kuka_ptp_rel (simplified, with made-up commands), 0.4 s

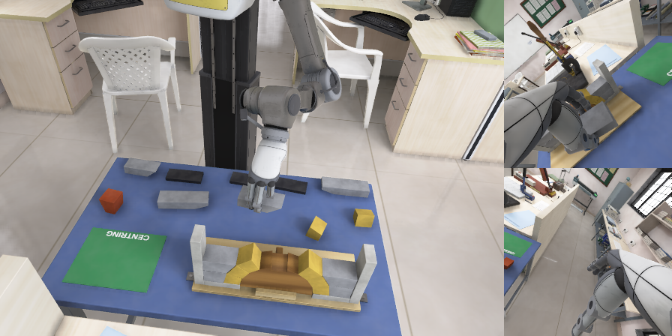R joints 44 106 -33 122 -93 60 -140, 489 -376 495, 0 0 -100, 100 0 0, 104, tips 9 -10 133, 25 112 135, 7 113 135, -11 113 131. L joints 4 31 -6 113 17 -78 27, 560 402 167, -1 0 -100, -99 -15 1, 42, tips 14 -21 134, 26 -79 136, 7 -79 135, -11 -47 60. Torso joints 906. Base. Camera 1141 606 799, -70 -27 -66, -39 92 4

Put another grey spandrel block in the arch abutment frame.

R: PTP_REL {A1 -0.02, A2 0.16, A3 0.01, A4 0.11, A5 0.07, A6 -0.10, A7 0.04}
L: PTP_REL {A1 13.40, A2 -2.13, A3 -1.95, A4 -14.16, A5 -2.56, A6 -0.53, A7 3.20}
L: GRIP(27.6)
L: SET_thumb({thumb_x 0.0, thumb_y -0.4, thumb_z -0.9})
